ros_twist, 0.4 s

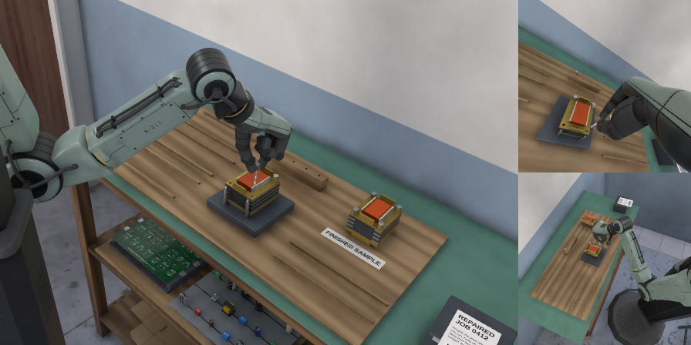R 157 -495 173, 0 -2 -100, 43 -90 2, 0, tips 19 44 148, 21 69 150, 8 54 76, -13 51 67. Base. Camera -632 -324 744, 79 -18 -59, -16 -98 9

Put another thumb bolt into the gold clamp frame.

twist: {linear: {x: -0.006, y: 0.010, z: -0.007}, angular: {x: 0.00, y: 0.00, z: 0.00}}
gripper: {position: 0.000}
thumb: {thumb_x: 0.000, thumb_y: 0.000, thumb_z: 0.000}
index: {index_x: 0.000, index_y: 0.000, index_z: 0.000}
middle: {middle_x: 0.000, middle_y: 0.000, middle_z: 0.000}
ring: {ring_x: 0.000, ring_y: 0.000, ring_z: 0.000}
cmd_vel: {linear: {x: 0.000, y: 0.000}, angular: {z: 0.000}}
